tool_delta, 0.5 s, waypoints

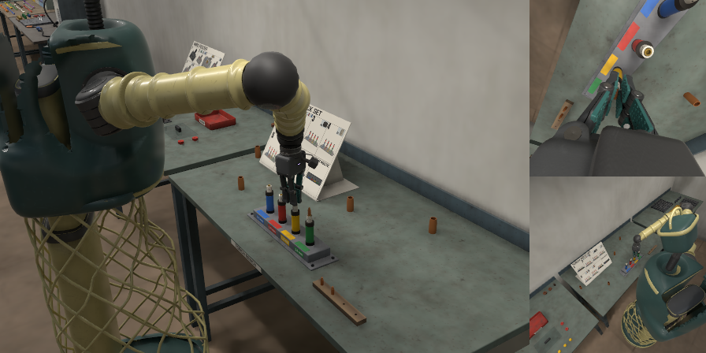R 40 802 1539, -1 100 0, 66 0 75, 8. Base. Camera 957, -2 43 90, 100 5 0

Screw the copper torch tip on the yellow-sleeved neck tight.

R500500500500500500517 B500500500
